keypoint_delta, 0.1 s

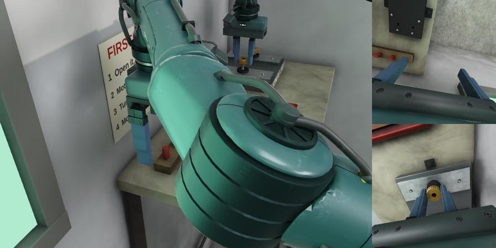R 151 390 957, 0 100 1, -92 0 40, 28. L -46 317 473, 0 100 0, -41 0 -91, 110. Base. Camera 1317, -2 53 85, 100 3 0

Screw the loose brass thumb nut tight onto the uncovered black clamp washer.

R500505500474500511526500489 L500500500 B500500500
